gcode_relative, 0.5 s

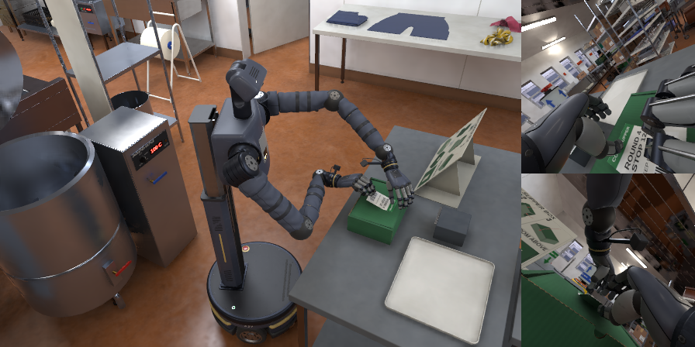R 555 -33 940, 77 -40 -50, 48 -15 86, 17, tips 16 28 125, 22 61 125, 4 61 126, -12 62 122, -27 64 109. L 655 -88 934, 14 -39 -91, -33 85 -42, 52, tips 18 -13 125, 21 -79 125, 4 -79 125, -12 -80 122, -27 -82 109. Base. Camera 356 -1320 2104, -15 76 -63, 99 13 -8

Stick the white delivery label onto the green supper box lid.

T1 G91 G1 X-21.4 Y-5.9 Z22.3 A4.8 B4.9 C9.6 S13.3
T1 M100 (thumb) 0.0 3.7 -1.1
T2 G91 G1 X0.0 Y0.0 Z0.0 A0.0 B0.0 C0.0 S57.7
T2 M100 (thumb) -3.2 -0.4 -1.0
